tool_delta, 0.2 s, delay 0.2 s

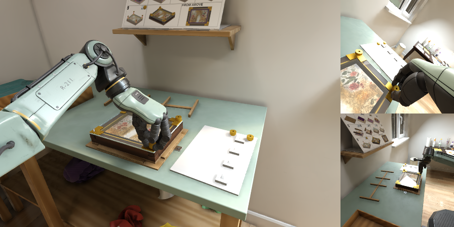R -63 338 479, 0 100 -1, 96 0 -28, 12, tips 19 40 148, 31 70 150, 7 71 150, -13 51 68. Base. Camera 411, -2 46 89, 100 3 0

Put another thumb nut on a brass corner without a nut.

R500500500499501500501t500499500i500501500m500501500r500499500 B500500500
